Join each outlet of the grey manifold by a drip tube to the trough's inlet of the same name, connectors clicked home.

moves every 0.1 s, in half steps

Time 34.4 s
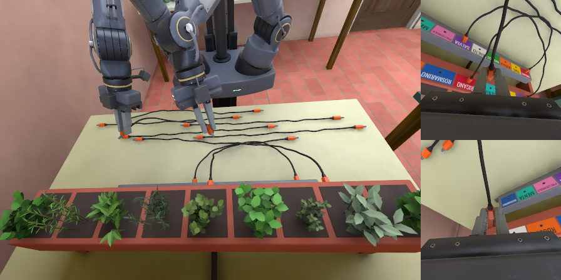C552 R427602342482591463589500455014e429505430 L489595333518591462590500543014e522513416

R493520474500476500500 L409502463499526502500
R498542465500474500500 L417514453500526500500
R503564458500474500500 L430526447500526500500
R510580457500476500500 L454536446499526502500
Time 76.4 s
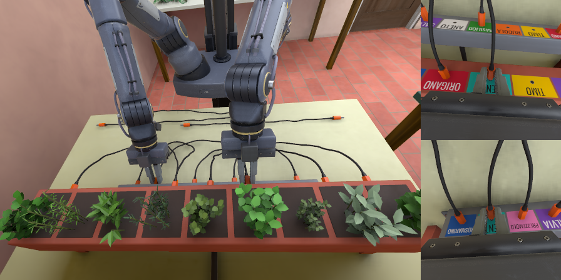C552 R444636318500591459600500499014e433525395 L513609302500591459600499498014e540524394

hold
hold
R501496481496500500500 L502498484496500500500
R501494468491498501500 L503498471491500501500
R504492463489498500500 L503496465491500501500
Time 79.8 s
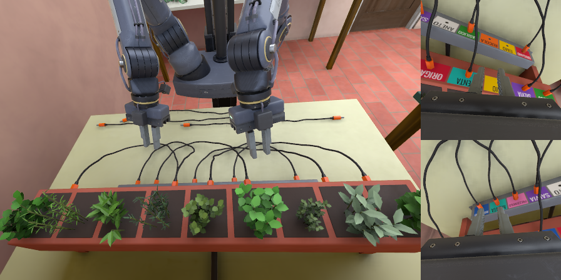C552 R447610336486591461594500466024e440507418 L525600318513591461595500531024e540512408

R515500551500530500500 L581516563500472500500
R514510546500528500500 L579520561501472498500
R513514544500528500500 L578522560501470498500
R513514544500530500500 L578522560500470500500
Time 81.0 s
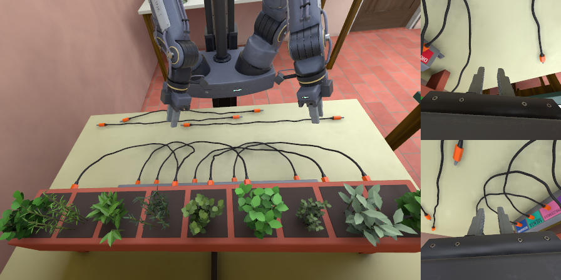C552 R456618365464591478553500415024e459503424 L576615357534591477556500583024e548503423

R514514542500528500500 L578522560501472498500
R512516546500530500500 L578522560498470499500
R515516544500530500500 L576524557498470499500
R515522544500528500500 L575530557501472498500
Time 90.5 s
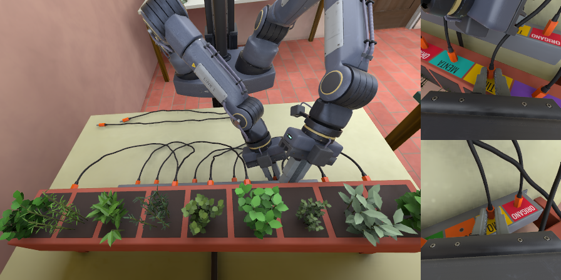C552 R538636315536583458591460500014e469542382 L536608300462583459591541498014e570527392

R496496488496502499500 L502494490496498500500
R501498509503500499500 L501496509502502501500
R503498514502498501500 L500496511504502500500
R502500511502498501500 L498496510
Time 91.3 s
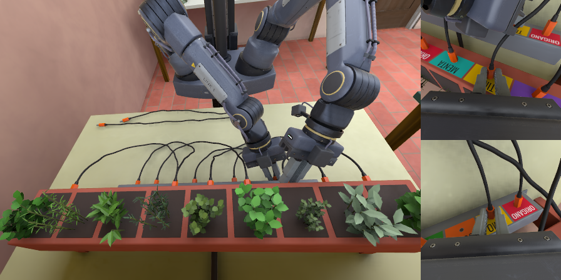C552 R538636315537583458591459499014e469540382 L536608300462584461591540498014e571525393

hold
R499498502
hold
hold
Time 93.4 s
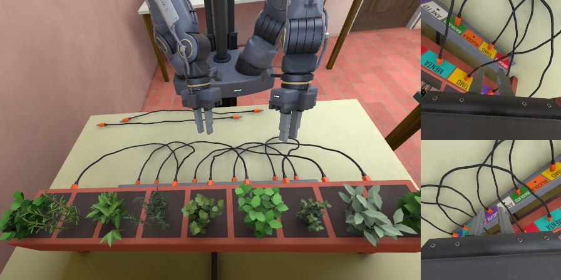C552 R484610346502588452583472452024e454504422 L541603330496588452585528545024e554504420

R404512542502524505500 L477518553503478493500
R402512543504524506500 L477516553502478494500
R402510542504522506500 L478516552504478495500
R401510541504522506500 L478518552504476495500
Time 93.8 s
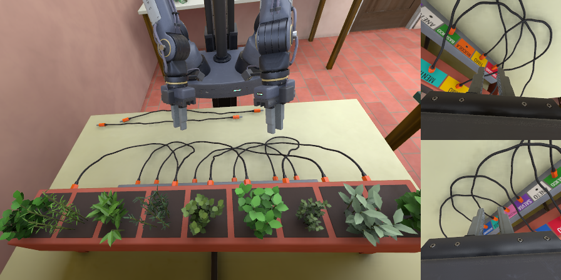C552 R465613354492588454576476439024e449502429 L537606339507589454578524558024e539503426

R402510542504524506500 L478518552504476495500
R402512543504524506500 L479516554504478495500
R402512543504522506500 L479518554504478495500
R405510540505522504500 L478518552504478495500
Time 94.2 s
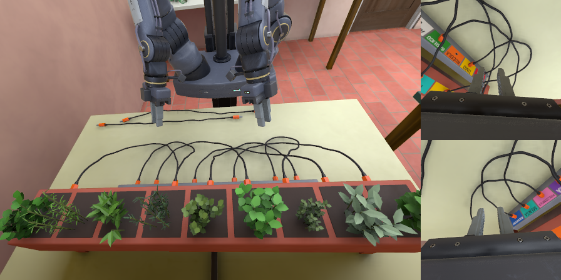C552 R443616363481589459565480426024e443501433 L532610350517589459568519571024e525505433

R402510542505524504500 L477518553504478495500
R402510542505524504500 L479516554506478496500
R404510542507522505500 L480516552505478498500
R404510542507522505500 L481518550505478498500
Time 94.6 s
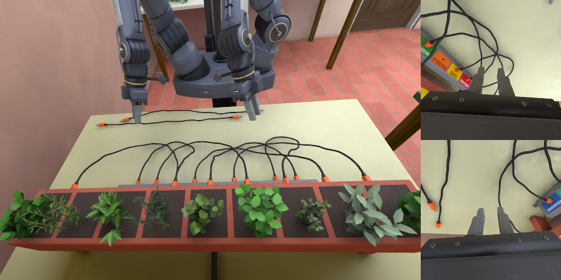C552 R422618371472590467552485416024e437501436 L527614362527590466555515582024e515508440

R402510543505524504500 L480518552506478496500
R402510542505524504500 L477518553506478496500
R402508542505522504500 L479518554505478498500
R402510542505522504500 L480518552505478498500
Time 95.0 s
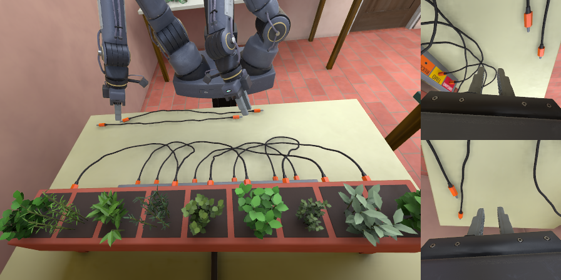C552 R397621381464591477535490407024e433502435 L521619374535590475539510592024e507512446

R407512541505522504500 L480520552507478498500
R405518540506524502500 L479526554507478498500
R408524539506524502500 L480532552505478498500
R420532535506522502500 L481538549505478498500
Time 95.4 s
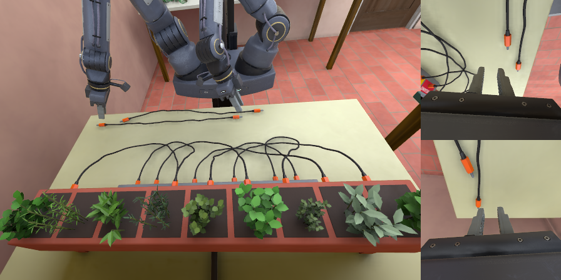C552 R376626390460591488518495402024e428506428 L516625385540590486523505597024e500517449

R435538529506522502500 L483544543506478500500
R456540519506522502500 L490544531506478500500
R476536512506520502500 L494540521506478500500
R492520505504512501500 L498522510
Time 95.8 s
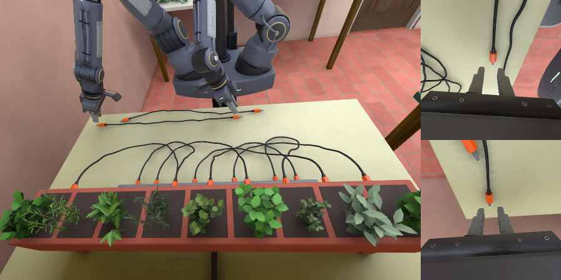C552 R365635394458591499502499400024e423513415 L513634392542591497506501600024e494523446

L500506504502496501500
hold
hold
hold
hold
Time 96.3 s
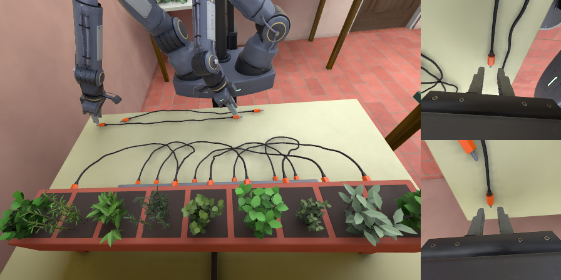C552 R365635394458591500500500400024e423514414 L513635393542591498504500600024e493523445

R503496503 L504498501
hold
R504496501 L504500501
hold
hold
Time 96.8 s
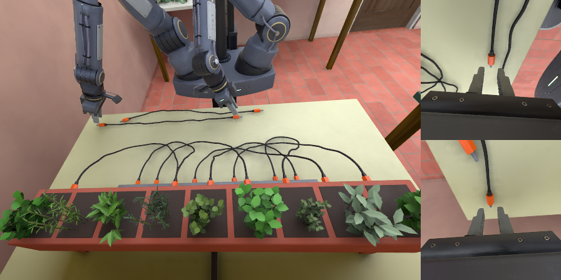C552 R365635394458591500500500400024e424514414 L514635393542591498505500600024e493523445

hold
R501510503 L502512501500498500500
R501522503500502500500 L502524501500496500500
R502528501 L502528501498496499500
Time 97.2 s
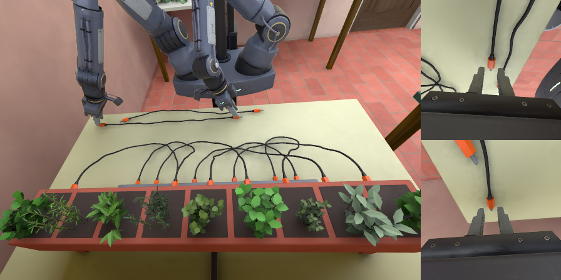C552 R365638395458591501499500400024e423515411 L514638392542591499503500600024e492525444

R504526501 L501526503498496499500
R503526503 L503526503
R501522503 L502522501
R502512501 L502512501
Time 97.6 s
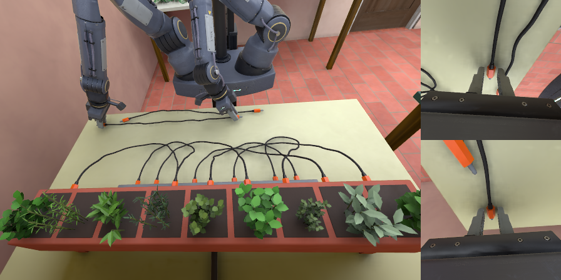C552 R365644395458591501499500400024e424520405 L514644392543590499501500600024e489529441

L501504503
hold
R501498503500500500476 L503498503499500502476
R501498503 L502498501
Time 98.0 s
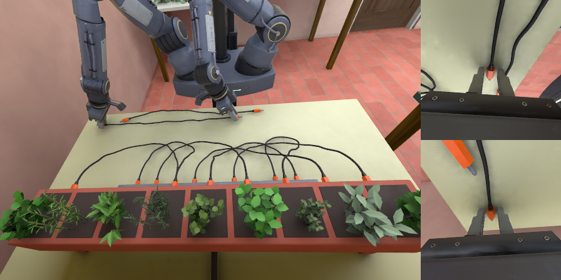C552 R365644395458591501499500400023e424521404 L514644393542591499501500600024e489529441

hold
hold
hold
hold
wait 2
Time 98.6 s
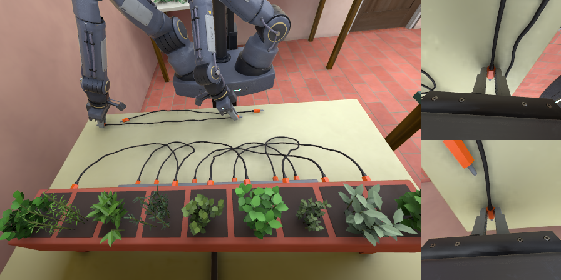C552 R365644395458591501499500400014e423521404 L514644393542591499501500600014e489529441

R507478498500496500500 L498478499500506500500
R515454495500488500500 L495456496500514500500
R521430491500478500500e503444581 L491434495500522500500
R524416488500472500500 L488418493500528500500
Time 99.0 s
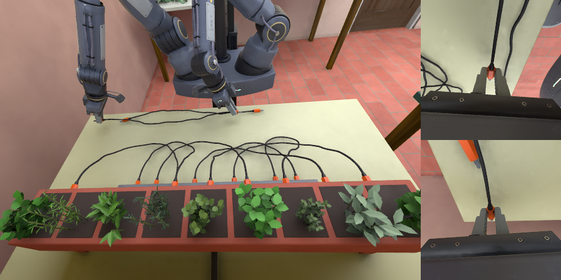C552 R368633393458591496511500401014e425513414 L512633391542591494514500599014e493523446

R529406481500470500500 L483408489500530500500
R535408477500470500500 L483408483500530500500e559450525
R540410468500470500500 L480414473500530500500e564452506
R546418458500468500500 L479422466501530498500e555464498
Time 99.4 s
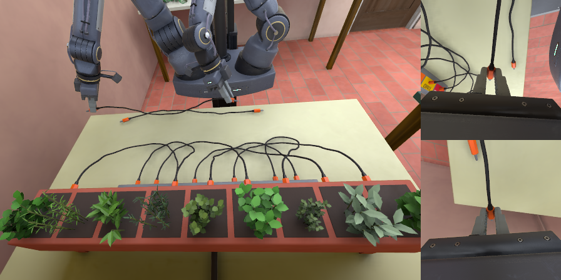C552 R376613387460591486534500406014e425503440 L507614386539591485536500593014e506512452

R555428446500468500500 L474434456501532498500
R560442440500470500500 L473450449500530500500
R564454428500470500500 L469464441500532500500
R566466423500468500500 L469476436499532502500
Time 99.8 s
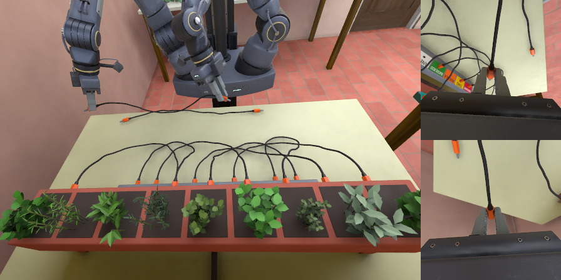C552 R389602372465591477555500416014e425502448 L501604374535591476558499582014e512509448

R568476419498468499500 L470488435497530501500
R567482421499470497500 L471494435498530499500
R568482419500468500500 L470494435500532500500
R568482419500468500500 L470494435499532502500
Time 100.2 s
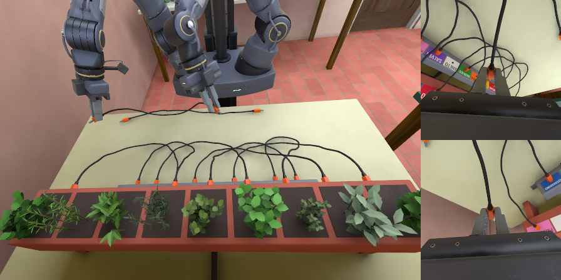C552 R404598354471591470573501432014e428503440 L494602359528591469575500566014e511510439

R568484419498470499500 L470496433499532502500
R565486420498470499500 L470500433500530500500
R562492417500468500500 L471510431499530502500
R557500415500468500500 L474524430499532502500
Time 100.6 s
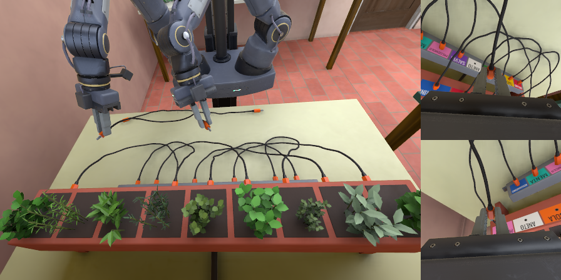C552 R417596336479591464587500451014e431505428 L487604344520591463588500547014e510514428

R548512416498468499500 L480546430499532502500
R535524421498470499500 L486566437500532500500
R518534432500470500500 L495582447498532499500
R505538444500468500500 L504590456499530502500
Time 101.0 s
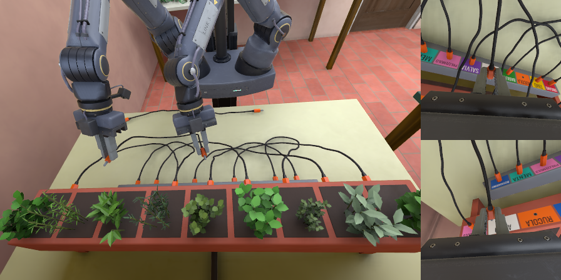C552 R423602319489591461596500473014e432511413 L485619330511591459597499525014e509522414

R501536453498468499500 L516586465499530502500
R501530460498470499500 L526576471499532502500
R501516470497472501500 L531554482499528502500
R503506482497476501500 L530534490500522500500
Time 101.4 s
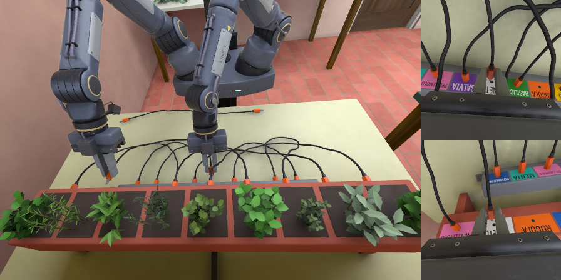C552 R423608311497591458600500492014e426518406 L489633325502591458600500505014e513528403

R503502493500486500500 L519516496500514500500
hold
hold
R502496501
hold
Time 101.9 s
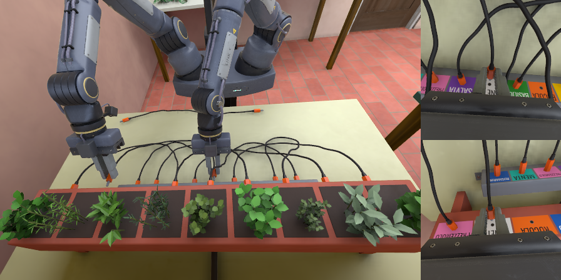C552 R423608310500591458600500499014e424520405 L491636324499591458600500499014e515528400

hold
R501498492500498500500 L504500491
R501498481 L503500480
R502500477500498500500 L501500475
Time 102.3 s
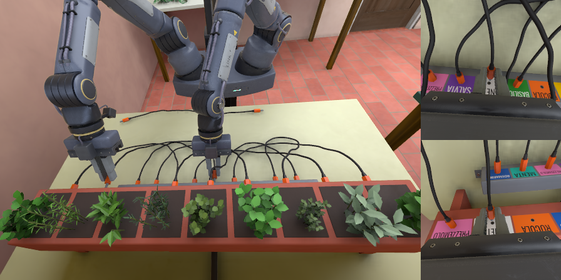C552 R423608308500591458600500499014e424521403 L491636322500591458600500499014e516529399

R503498480 L500498478
R502496484 L502498484
R501498485 L501498485
L502498490
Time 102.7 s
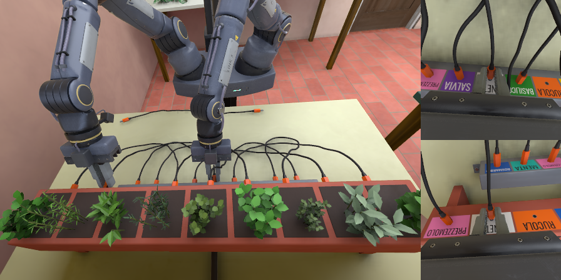C552 R423608304500591459600500500014e425524400 L491636318500591458600500499014e517531396

R500498494
hold
hold
R503496482493500502500 L503498480496500500500
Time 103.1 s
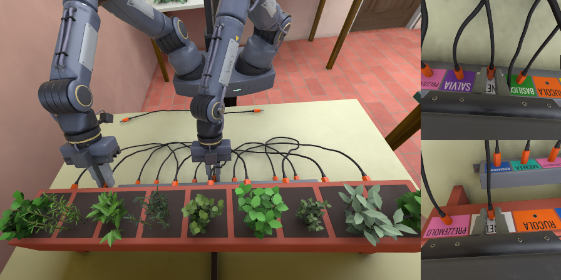C552 R423608303501591459600499500014e425524400 L491636318500591459600500499014e517532396

R503494469491500501500 L504496467491500501500
R503492465489500500500 L504494461491500501500
R503492458 L505494453489500502500
R503492458487500501500 L505494455
